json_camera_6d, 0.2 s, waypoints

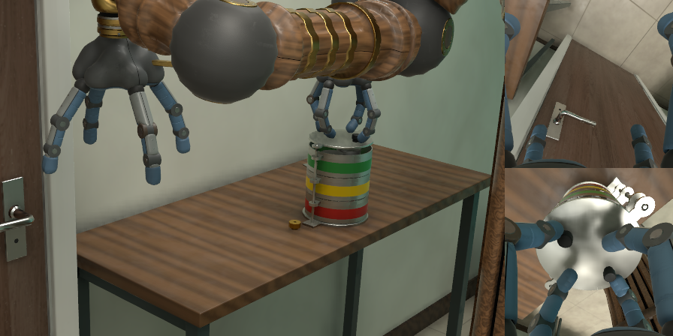R 199 -86 1886, -4 95 31, 74 24 -63, 92, tips 0 -55 179, 35 0 174, 0 56 179, -36 0 174. L -202 -23 1280, -4 95 31, 56 28 -78, 195, tips 0 110 179, 110 0 179, 0 -110 179, -110 0 179. Camera 711, 4 -95 -32
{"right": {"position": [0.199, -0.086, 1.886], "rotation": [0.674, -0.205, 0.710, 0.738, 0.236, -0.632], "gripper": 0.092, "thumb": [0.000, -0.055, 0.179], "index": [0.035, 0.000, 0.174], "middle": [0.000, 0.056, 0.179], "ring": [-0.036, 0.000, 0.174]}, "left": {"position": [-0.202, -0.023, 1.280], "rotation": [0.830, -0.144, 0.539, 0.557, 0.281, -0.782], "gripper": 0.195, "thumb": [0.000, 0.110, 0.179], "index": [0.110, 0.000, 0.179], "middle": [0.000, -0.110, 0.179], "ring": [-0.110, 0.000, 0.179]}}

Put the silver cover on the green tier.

{"right": {"position": [0.199, -0.085, 1.886], "rotation": [0.674, -0.205, 0.710, 0.738, 0.238, -0.632], "gripper": 0.077, "thumb": [0.000, -0.039, 0.174], "index": [0.034, 0.000, 0.174], "middle": [0.000, 0.034, 0.173], "ring": [-0.035, 0.000, 0.174]}, "left": {"position": [-0.202, -0.023, 1.280], "rotation": [0.830, -0.144, 0.539, 0.557, 0.281, -0.782], "gripper": 0.195, "thumb": [0.000, 0.110, 0.179], "index": [0.110, 0.000, 0.179], "middle": [0.000, -0.110, 0.179], "ring": [-0.110, 0.000, 0.179]}}
